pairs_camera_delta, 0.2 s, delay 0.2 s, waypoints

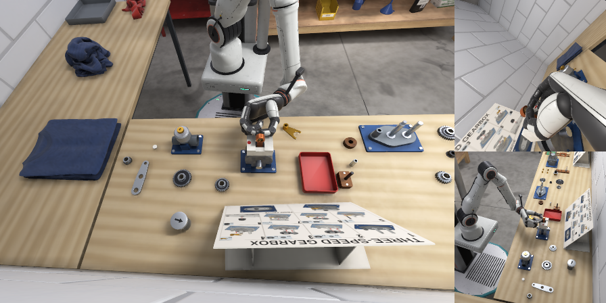R 101 -48 661, -8 87 -48, -100 -8 2, 0, tips 24 57 155, 26 75 158, 9 62 105, -14 57 93, -31 55 85. Camera 721, -8 -49 -87

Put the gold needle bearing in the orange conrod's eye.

position x=+0 y=+6 z=-5 rotation rx=+0.2 ry=+0.1 rz=-0.2 thumb thumb_x=+1 thumb_y=+8 thumb_z=-5 index index_x=+2 index_y=-10 index_z=-5 middle middle_x=+0 middle_y=+0 middle_z=-10 ring ring_x=-1 ring_y=+2 ring_z=-9 little little_x=+1 little_y=+2 little_z=-8
